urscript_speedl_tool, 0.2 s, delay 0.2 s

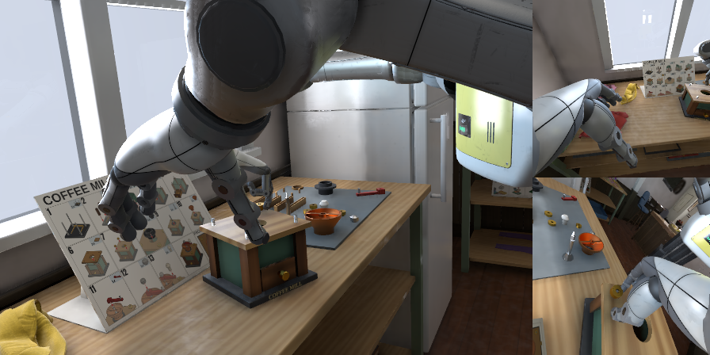R -54 316 1084, 0 100 -1, 99 0 16, 20, tips 15 26 134, 15 78 135, 7 46 78, -11 43 71. L -75 132 425, 8 86 51, 94 10 -32, 104, tips 9 10 133, 25 -112 135, 6 -113 135, -11 -113 131. Base. Camera 473, -2 23 97, 100 8 0

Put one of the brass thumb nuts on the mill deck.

speedl(in_tool([0.003, 0.003, -0.001, -0.01, 0.01, -2.14]), a=5) # right
rq_move(236) # right
set_thumb([0.000, 0.000, 0.000]) # right
set_index([0.006, -0.003, 0.000]) # right
set_middle([0.000, 0.000, 0.000]) # right
set_ring([0.000, 0.000, 0.000]) # right
speedl(in_tool([0.003, -0.001, 0.001, 0.00, 0.00, 0.00]), a=5) # left
rq_move(0) # left
set_thumb([0.000, 0.000, 0.000]) # left
set_index([0.000, 0.000, 0.000]) # left
set_middle([0.000, 0.000, 0.000]) # left
set_ring([0.000, 0.000, 0.000]) # left
set_base([0.000, -0.001, 0.00])
